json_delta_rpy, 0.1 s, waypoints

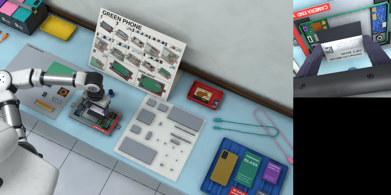R 643 -57 52, 0 0 -100, 0 100 0, 74. Base. Camera -40 -593 1627, 46 21 -86, 47 -88 4

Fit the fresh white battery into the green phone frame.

{"arm": {"position": {"x": -6.6, "y": 14.0, "z": -5.4}, "rotation": {"roll": 0.2, "pitch": 0.3, "yaw": 0.3}, "grip": 0.63}, "base": {"forward": 0.0, "left": 0.5, "turn_left": 0.0}}
